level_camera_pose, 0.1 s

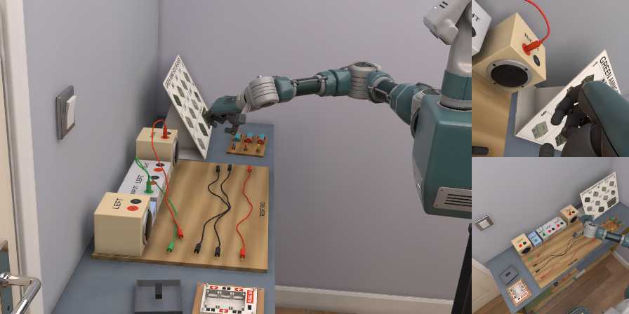R -4 631 1729, -5 89 45, -91 -22 35, 13, tips 17 27 107, 17 67 108, 6 44 74, -10 40 66, -22 39 60. Base. Camera 776, 2 38 92, 100 -6 0
R499658682495589545409478535013t500500500i500500500m500500500r500500500l500500500 B500500500

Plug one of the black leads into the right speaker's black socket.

R499665683500583555404483524013i500500501m500499499r500500499
